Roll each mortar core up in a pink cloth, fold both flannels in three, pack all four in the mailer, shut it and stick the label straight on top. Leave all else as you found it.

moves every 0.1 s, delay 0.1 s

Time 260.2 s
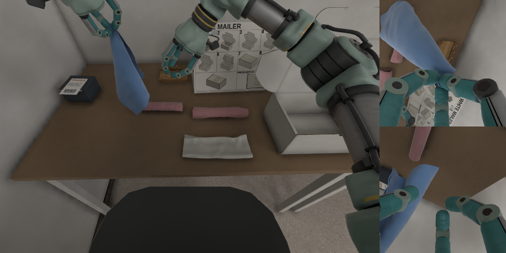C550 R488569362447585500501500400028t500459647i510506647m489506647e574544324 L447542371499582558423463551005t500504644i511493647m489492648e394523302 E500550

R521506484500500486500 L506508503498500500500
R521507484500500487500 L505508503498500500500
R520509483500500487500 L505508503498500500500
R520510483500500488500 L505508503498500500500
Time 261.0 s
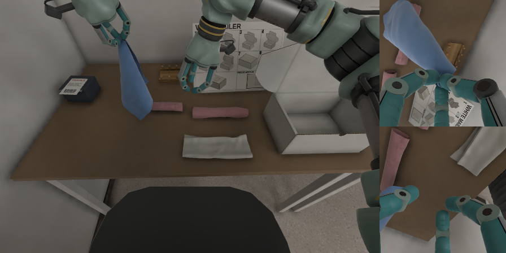C550 R503576351475597500501500400028t500459647i510506647m489506647e579535322 L450549374499585552423466554005t500504644i511493647m489492648e397526305 E500550

R512509487500500490500 L502518495494500500500
R510506490500500491500 L501518492494500500500
R507505492500500493500 L500517488494500500500
R505503493500500494500 L499515486494500500500
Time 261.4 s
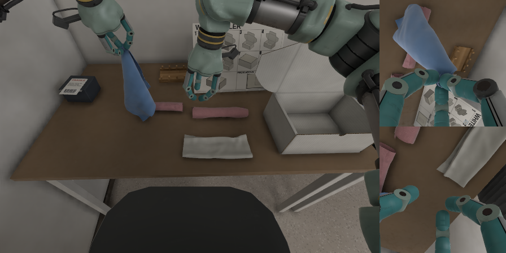C550 R507579347487599500501500400028t500459647i510506647m489506647e580532321 L450556372500589546423470556005t500504644i511493647m489492648e397528307 E500550

R504503494500500495500 L499514483494500500500
R504502495500500496500 L499513483494500500500
R504502495500500497500 L499513482494500500500
R504501496500500497500 L499513482495500500500
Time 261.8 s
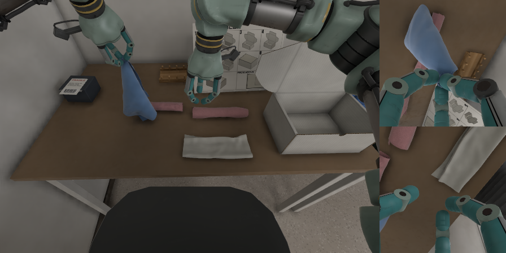C550 R509581345493600500501500400028t500459647i510506647m489506647e579530321 L450562367500592540423475558005t500504644i511493647m489492648e395530306 E500550

R503501496500500497500 L499512481495500500500
R503501496 L499512481495500500500
R503501496500500498500 L499511482495500500500
R503501497500500498500 L499512482494500500500
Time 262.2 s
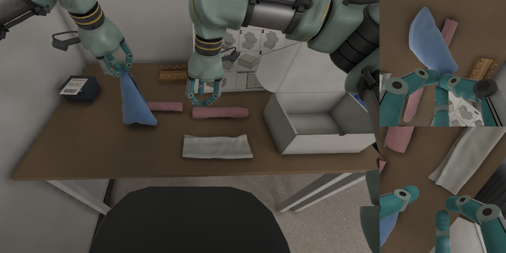C550 R510582344496600500501500400028t500459647i510506647m489506647e578529321 L449566360500594534423478559005t500504644i511493647m489492648e393532305 E500550

R502501497500500498500 L500512482494500500500
R502501497500500498500 L500512481494500500500
L499512481495500500500
R502500498500500499500 L499512482495500500500
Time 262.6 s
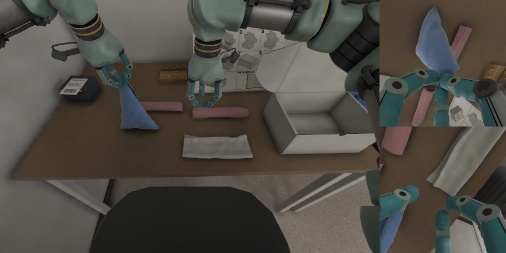C550 R510583343499600500501500400028t500459647i510506647m489506647e578529321 L449571354500596527423483561005t500504644i511493647m489492648e391535304 E500550

R501500498 L499513482495500500500
R501501498 L499513483494501500500
R501501499 L499514483494500500500
R501501499 L499513484494500501500
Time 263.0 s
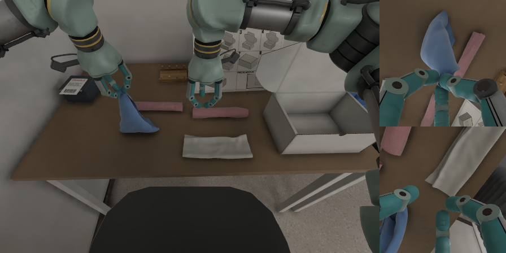C550 R511583343500600500501500400028t500459647i510506647m489506647e578529321 L448576348500598521423487562005t500504644i511493647m489492648e389537303 E500550

L500509489
L500503494
hold
hold
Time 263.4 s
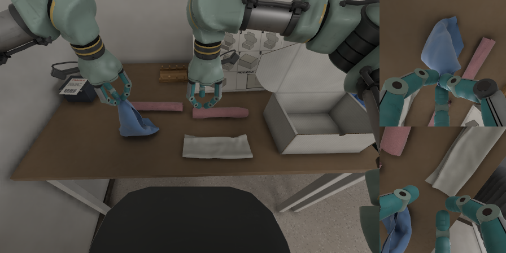C550 R511583343500600500501500400028t500459647i510506647m489506647e578529321 L448580345499599517423489562005t500504644i511493647m489492648e388539302 E500550

hold
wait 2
L502499499
L502499500
hold
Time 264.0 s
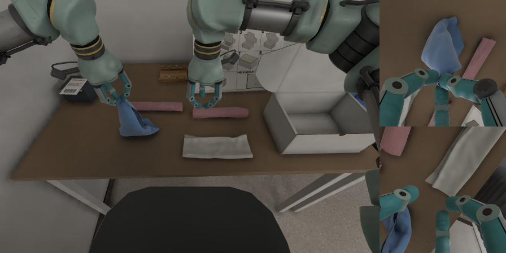C550 R511583343500600500501500400028t500459647i510506647m489506647e578529321 L448580345499599517423489562005t500504644i511493647m489492648e388539302 E500550

hold
hold
L501499498
L500504493498500500500
L499509488496500500500
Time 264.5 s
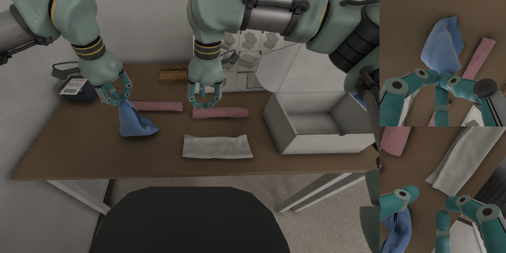C550 R511583343500600500501500400028t500459647i510506647m489506647e578529321 L448580345499599517423489562005t500504644i511493647m489492648e389539302 E500550

L498513485495500500500
L498514484495500500500
L498515484494500500500
L498514484494500500500
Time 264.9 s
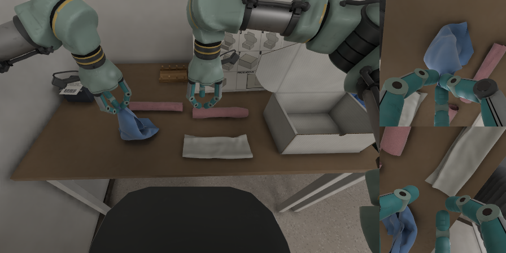C550 R511583343500600500501500400028t500459647i510506647m489506647e578529321 L447585340500599511423493563005t500504644i511493647m489492648e387542302 E500550

L498515484494500500500
L498514484494500500500
L498515484494500500500
L497514484494500500500
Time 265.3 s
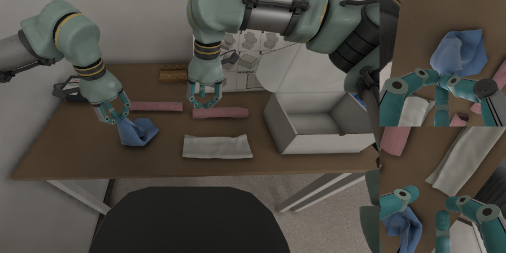C550 R511583343500600500501500400028t500459647i510506647m489506647e578529321 L446591334500600504423498563005t500504644i511493647m489492648e385545301 E500550

L497514484494500500500
L497515484494500500500
L497515484494500500500
L497515484494500500500
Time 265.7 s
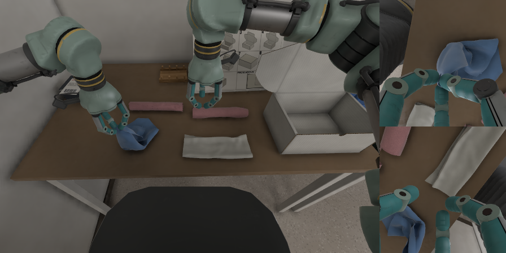C550 R511583343500600500501500400028t500459647i510506647m489506647e578529321 L445596329500600496423502563005t500504644i511493647m489492648e384549299 E500550

L497515484494500500500
L497515484494500500500
L497515485494500500500
L497514485494500500500
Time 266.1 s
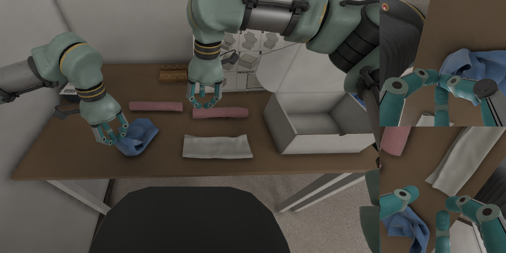C550 R511583343500600500501500400028t500459647i510506647m489506647e578529321 L443602323500599489423507563005t500504644i511493647m489492648e382552298 E500550

L497512487495500500500
L498509490496500500500
hold
hold
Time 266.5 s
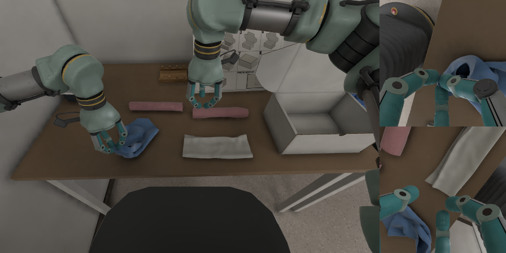C550 R511583343500600500501500400028t500459647i510506647m489506647e578529321 L442607319500599483423511563005t500504644i511493647m489492648e381555296 E500550

L501499498
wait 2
R497500499500496500500 L501498499501500500500
R492502500500492500500 L501498499503500500500
R485506502500486500500 L501498499505500500500
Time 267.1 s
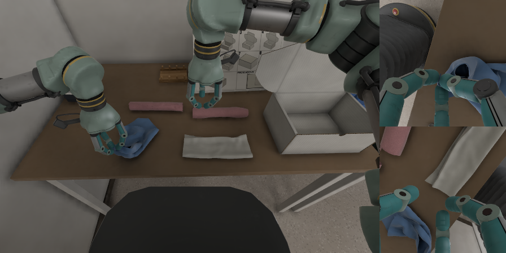C550 R510583343500600500502500400028t500459647i510506647m489506647e577529321 L442607319500598483423511563005t500504644i511493647m489492648e381556296 E500550

R479508503500482500500 L500499498506500500500
R476511503500480500500 L500499498506500499500
R475512502501479500500 L501499498506500499500
R475514503501479500500 L501498499506500499500
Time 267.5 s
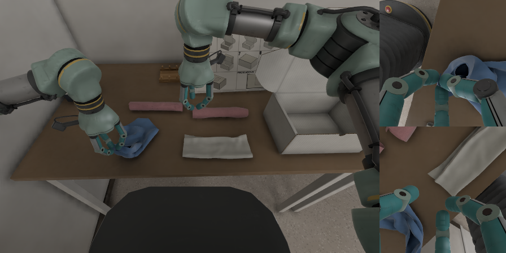C550 R504586344500600499522499402028t500459647i510506647m489506647e571534324 L442607319501599489423507563005t500504644i511493647m489492648e379556294 E500550

R475515503501478500500 L501498499506500500500
R474516503500479500500 L501498499505500500500
R474517502500479501500 L501499498504500500500
R473518502500479501500 L501499498504500499500
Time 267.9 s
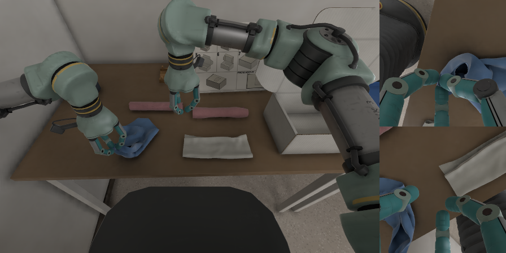C550 R494592346500600500546500411028t500459647i510506647m489506647e561541326 L442607319501600496423504564005t500504644i511493647m489492648e378557293 E500550

R473520501500478501500 L501499498504500499500
R472521501501478500500
R472523501501479500500 L501498499503500500500
R473525502501480500500
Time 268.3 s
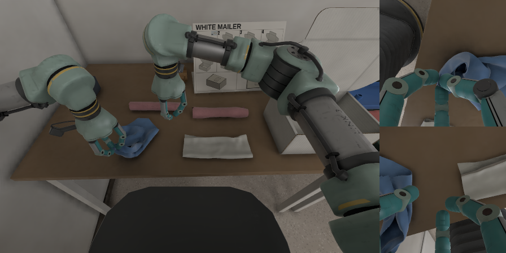C550 R484599347500600499568500427028t500459647i510506647m489506647e551549326 L442607319502600500423501564005t500504644i511493647m489492648e377557292 E500550

R474527502500481500500 L501499499502500500500
R474527501500481501500 L501499499502500499500
R475527500500482501500
R479523500501485501500
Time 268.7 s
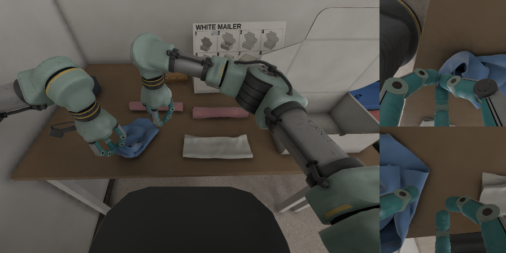C550 R475609348500600499584499445028t500459647i510506647m489506647e540559325 L442607319502600503423500564005t500504644i511493647m489492648e377557291 E500550

R485518500501489500500
R492510500501494500500
hold
hold
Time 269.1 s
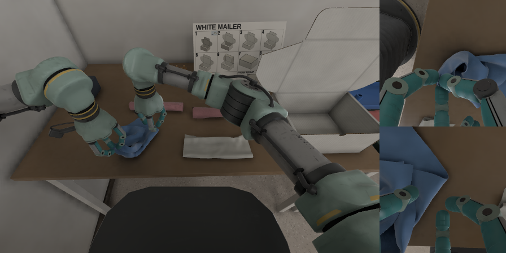C550 R468616348500600500591499458028t500459647i510506647m489506647e533566322 L442607319503600503423500564005t500504644i511493647m489492648e377557291 E500550

hold
R501502498
R501506498
R502512497
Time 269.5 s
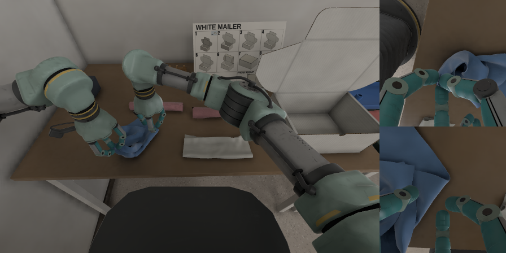C550 R468617348500600500591500459028t500459647i510506647m489506647e533566322 L442607319503600503423500564005t500504644i511493647m489492648e377557291 E500550

R503515497
R503517497
R503517498
R502514498
